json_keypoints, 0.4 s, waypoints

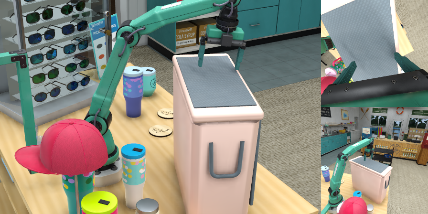R 231 334 1282, -7 -10 -99, 39 91 -12, 110. Camera 1552 -576 1917, -79 42 -44, 47 89 1
{"arm": {"points": [239.1, 345.7, 1401.2, 205.6, 274.1, 1289.9, 255.8, 393.0, 1274.3]}}

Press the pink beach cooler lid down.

{"arm": {"points": [236.6, 340.0, 1381.7, 202.6, 268.5, 1270.5, 253.2, 387.2, 1254.7]}}
